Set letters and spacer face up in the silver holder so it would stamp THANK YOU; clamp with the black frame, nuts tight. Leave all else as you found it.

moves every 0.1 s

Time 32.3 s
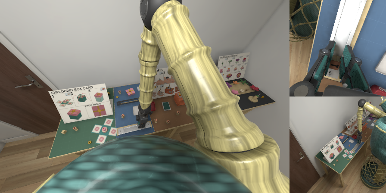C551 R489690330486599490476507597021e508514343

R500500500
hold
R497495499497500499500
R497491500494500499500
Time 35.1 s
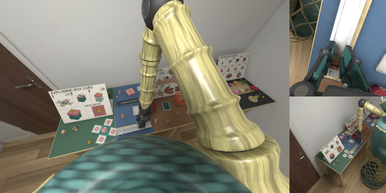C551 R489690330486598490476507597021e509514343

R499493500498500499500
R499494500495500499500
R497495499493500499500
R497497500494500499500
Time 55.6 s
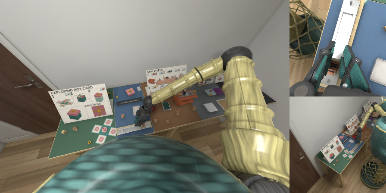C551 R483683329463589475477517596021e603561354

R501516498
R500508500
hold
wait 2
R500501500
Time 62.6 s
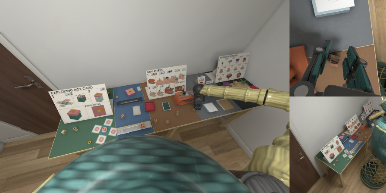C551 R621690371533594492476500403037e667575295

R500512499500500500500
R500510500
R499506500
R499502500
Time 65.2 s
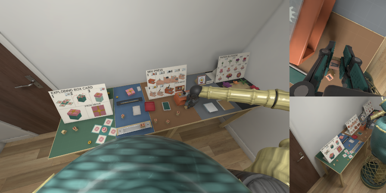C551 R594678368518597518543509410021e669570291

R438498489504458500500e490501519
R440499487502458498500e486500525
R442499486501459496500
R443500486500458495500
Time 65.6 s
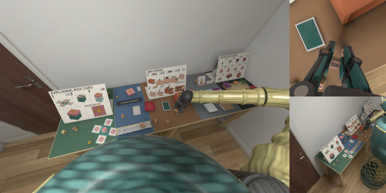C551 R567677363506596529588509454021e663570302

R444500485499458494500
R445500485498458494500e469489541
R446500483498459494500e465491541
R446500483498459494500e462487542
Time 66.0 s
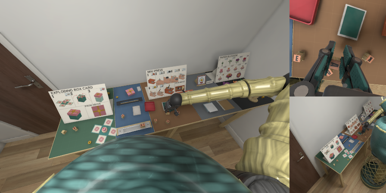C551 R543677357497596528599499515021e650565320

R445500482497458495500e456483543
R445500481496458496500e453481541
R445500479496458497500e449482539
R444499477495459499500e446482536
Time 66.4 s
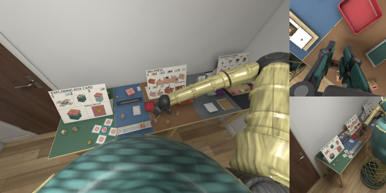C551 R519677349488598518570495571021e629558339

R442499474493459501500e445485533
R439499472491460504500e444487530
R439499471489462507500e448494525
R444501470489466509500e457505520
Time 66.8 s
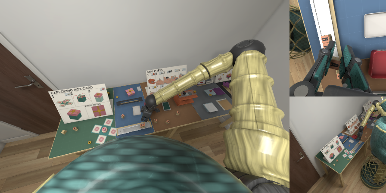C551 R494677337479598496516507598021e604553352

R452504472489470511500e467517515
R468510482493478510500
R484517491497485508500
R495518496499493505500
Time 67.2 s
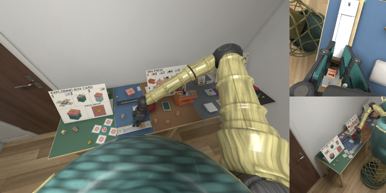C551 R479682328472593477479517596021e594560358

R499515499
R500509500500500500500
hold
hold
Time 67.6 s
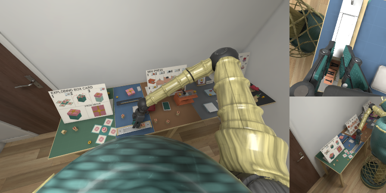C551 R478686328470593476477517596021e593564358

hold
R501500500
R502502501
R503503501
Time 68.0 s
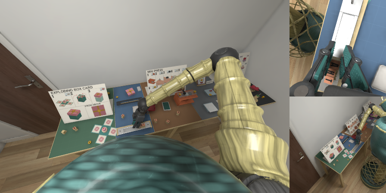C551 R479686328470593477477517596021e593564358

R503503501500500499500
R503504500e501503500
R501505500e500506500
R500504500501500500500
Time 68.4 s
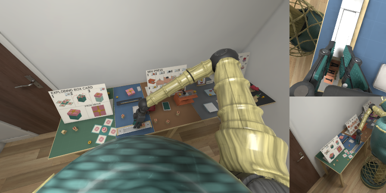C551 R480688328471593476477517596021e594565358

R500502501502500500500
R500501500504500501500
R500501498507500502500
R500501497510500502500
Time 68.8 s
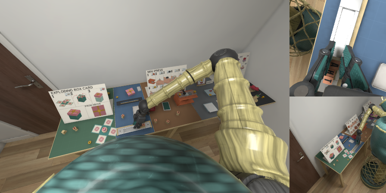C551 R480689328470594483477511597021e593565358

R500501496510500502500
R501502497508500502500
R502503498
R502503499
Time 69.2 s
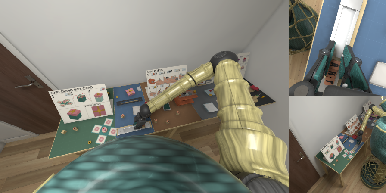C551 R480690327468594493477499597021e595568358

hold
R500502500
hold
hold
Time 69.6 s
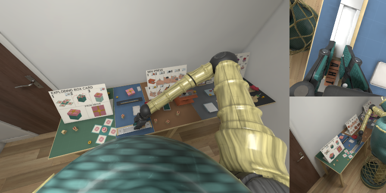C551 R481691327468594493477499597021e595568358

hold
hold
R500500500500500500510
R500500500500500500509
hold
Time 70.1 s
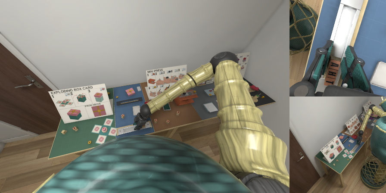C551 R481691327467594493477499597031e595568358

hold
R499498499
R500493499
R499487500
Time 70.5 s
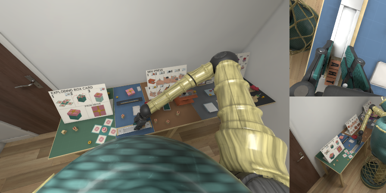C551 R481690327467594493477499597030e595567357

R494483503504500499500e497489501
R487481507508499498500e487491503
R475481514512498496500e470487509
R462481520516497495507e451484513
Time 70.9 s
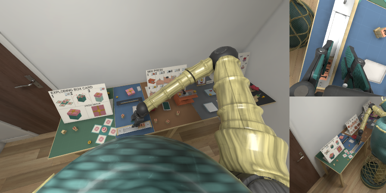C551 R475681330470595503475490596030e589562359

R452480525517496494500e436481512
R449480528515494494510e434475508
R449476529510493495500e441472503
R452476528506493496500e453475500
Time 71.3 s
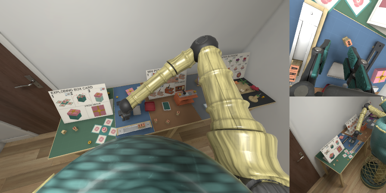C551 R454672342478595520466473590040e563551363

R458480523504495499500
R465486518503497502500
R475495513503499503500
R485501508503499502500
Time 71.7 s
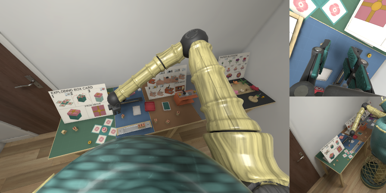C551 R439666351476594524461469587040e551547363

R493503503
R499501501501500501500
hold
hold
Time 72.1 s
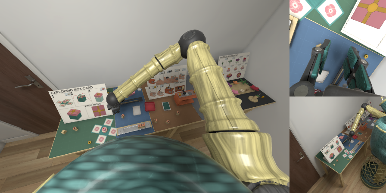C551 R437667352475594525461467586040e549548363

Re503505501
hold
B500500504
B500500517
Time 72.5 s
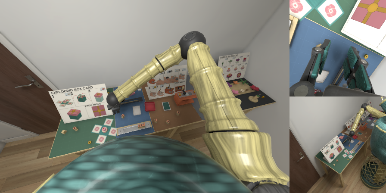C551 R437667352475594525461467586040e550549363

B500500535
R497500499 B500500550
B500500558
B500500559
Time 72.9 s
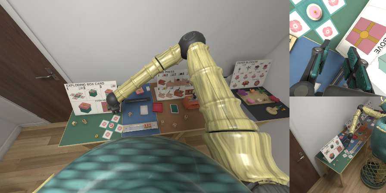C551 R437667351475594525461467586040e550549363

R500500500 B500500552
B500500539
R501500500 B500500521
hold
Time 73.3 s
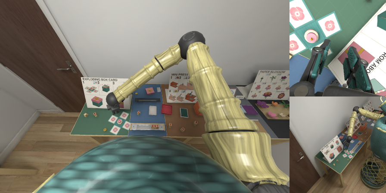C551 R437667352475594525461467586040e550549363

R502499500
hold
hold
R498500500
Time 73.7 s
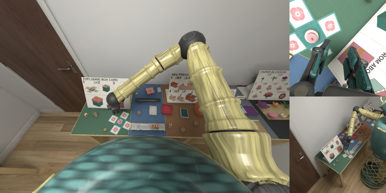C551 R437667352475594525461467586040e550549363

R494497501499499499500
R488495501498497498500
R476500503497495497500
R465507505497494496500e467508499
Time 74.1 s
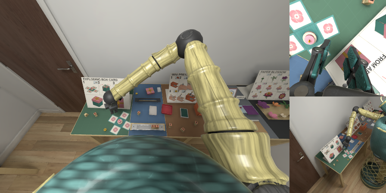C551 R431666353477595522457470585040e544547363

R456513507497493496500e461517499
R450517509497492498500e458524498
R445518509495492501500e460530497
R442517507492493503500e466539497
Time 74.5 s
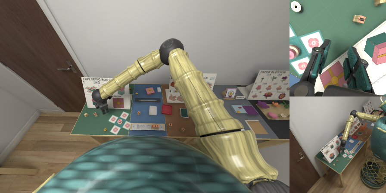C551 R410673356478597513446477581040e526557362

R442513503487494505500e474550498
R445511500483495506500e478556496
R454510498483496506500e483557494
R463510496484497505500
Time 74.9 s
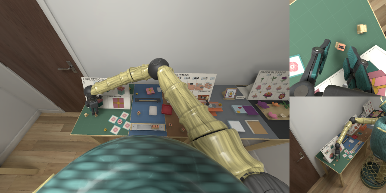C551 R387678356472595488441492580040e516580360

R476508499488498504500
R487511498493498503500
R495507499497499502500
hold
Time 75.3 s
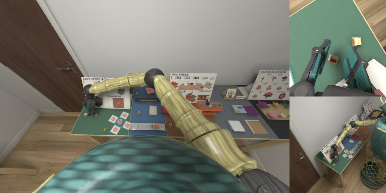C551 R379682356468592475439500579040e512592358

hold
hold
hold
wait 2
R501500501
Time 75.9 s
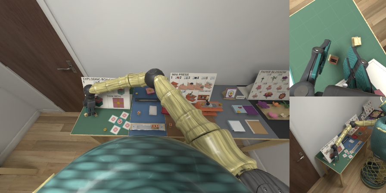C551 R379682356468592475439500579040e512592358

hold
hold
hold
R500506499500502500497
R500512499
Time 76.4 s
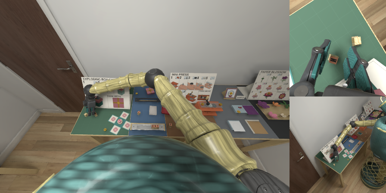C551 R380683356468592476440500580040e512592358

R499515499500502500500
R499515499500502500500e499512497
R500515498e499513497
R500514499e499508498
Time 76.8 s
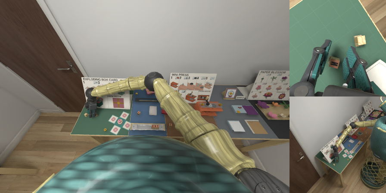C551 R380690356467592476442500581037e511597356

R500511500e498507498
R500509500e499506498
R500505500e499502499
hold
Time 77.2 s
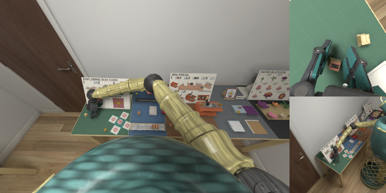C551 R380694356467592476442500581037e511599356

hold
hold
R500500500500500500479
hold
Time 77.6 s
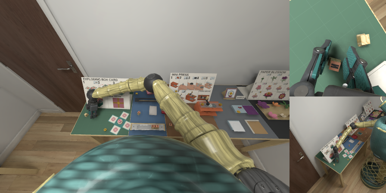C551 R380694356467592476442500581036e510599356

hold
hold
hold
hold
R500492499
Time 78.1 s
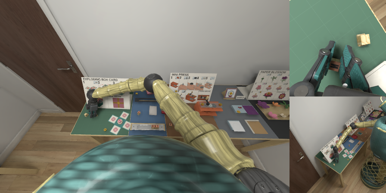C551 R380694356467592476442500581021e510599356

R503484499501501500500
R513479498505502500500
R526478496510503499500e522459513
R541476494515504498500e527442513
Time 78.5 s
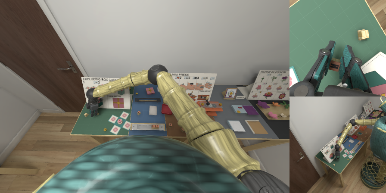C551 R387685354467594488445491583021e516587360

R553476491518504497500
R561478490518505497500e527429506
R565483487516506496500e527445502
R566484488512507495500e530459501
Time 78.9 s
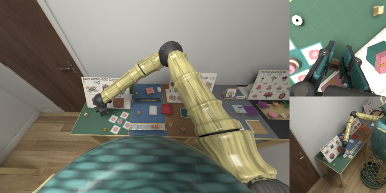C551 R414675349471594516451471582021e528558362

R567486488509509494500e532466501
R568492486505511494500e534477501
R568496485501511495500e539485501
R567499486497512496500e545492501
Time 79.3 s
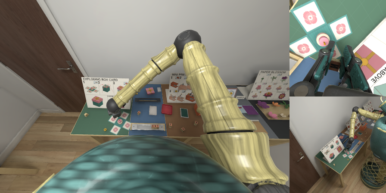C551 R444672343480595525462469587021e545548363

R568502486494513497500e551497500
R568503485491514499500e562503498
R568505484488514502500e571503494
R567509484484513506500e567486487
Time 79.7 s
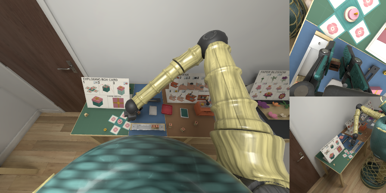C551 R472673336482597515482482597021e571548361

R565511484481513510500e558467481
R561512485478512512500e559473477
R553514487478511513500e561492477
R538518492483509511500e547507484
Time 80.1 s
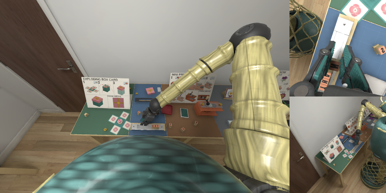C551 R497679329464593491500510600021e598539352

R523520497489506508500e525512493
R510520500494503503500e508514500
R502517500e502515503
R500509500e500510502
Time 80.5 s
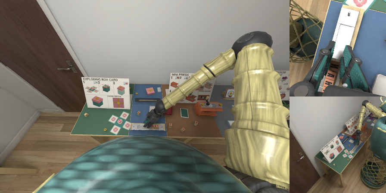C551 R502687328459590485503518598021e605545351

Re501504500
hold
R499500500
R498500500
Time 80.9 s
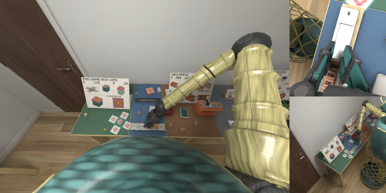C551 R501687329459590485503517598021e605546351

hold
R499500500
R499500499
hold
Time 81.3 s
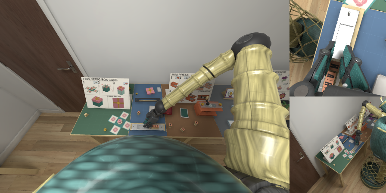C551 R501687328459590485503517598021e605546351

R499500500
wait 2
R501500500
R503502500
R504503500501500500500
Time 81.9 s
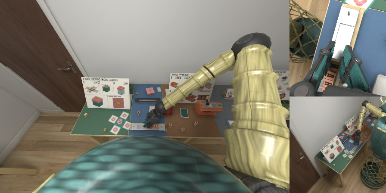C551 R501687329459590485503517598021e606547351

R505503500501499499500
R504503500
R501504501
R500504500501500500500
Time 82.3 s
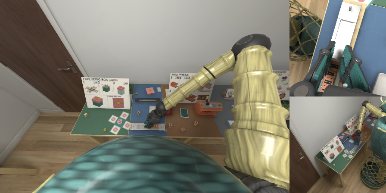C551 R503689329460591486502517599021e606548351

R500502501502500500500
R500501500504500500500
R500501498507500500500
R500501496510500500500
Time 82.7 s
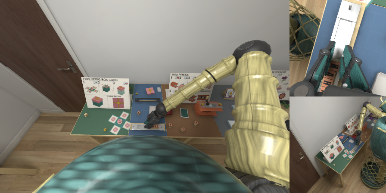C551 R503690328461591491502510599021e612554349

R500501496511501500500
R500502497508501500500
R500503498
R500503499501500500500
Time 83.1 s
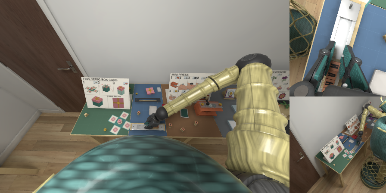C551 R503690327461592502503499600021e620565345

R501503500
hold
hold
hold
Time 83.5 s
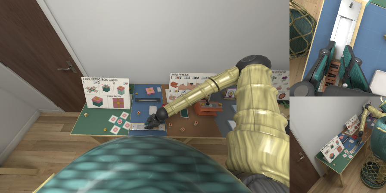C551 R503691327460592502503499600021e621566345

R499501500500500500510
R499500500500500500509
R500500500
hold
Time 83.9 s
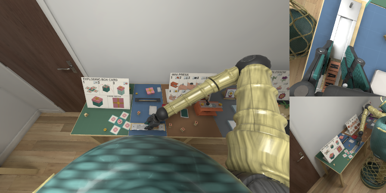C551 R503691327461592502503499600030e621566345

R499499499
R499493499
R500487501
R504482505502498498500
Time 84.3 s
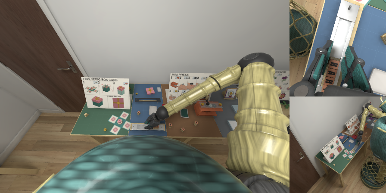C551 R504687328461592502502498600030e621563345

R509480510504496496500
R520482520508492493500
R531487530511487490500
R542490535512486487500
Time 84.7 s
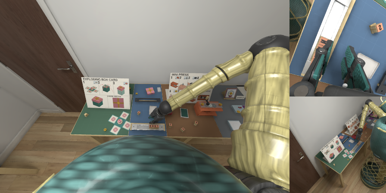C551 R514680338471595510487486598030e619546343

R551493535511488485503
R558495529508493485500e493456488
R562497521505499485506e500464486
R565499511501507487500e511476482
